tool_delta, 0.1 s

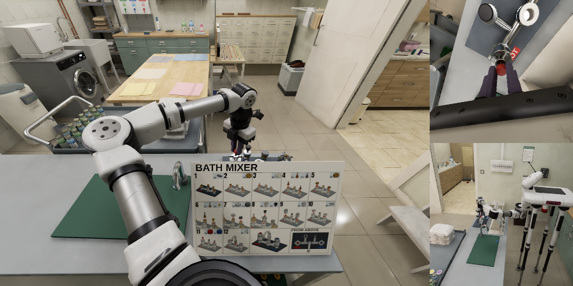R 84 449 468, 0 100 -1, 68 0 -73, 18. Base. Camera 1462, 0 66 75, 100 0 0

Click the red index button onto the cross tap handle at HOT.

R499499510500500500493 B500500500
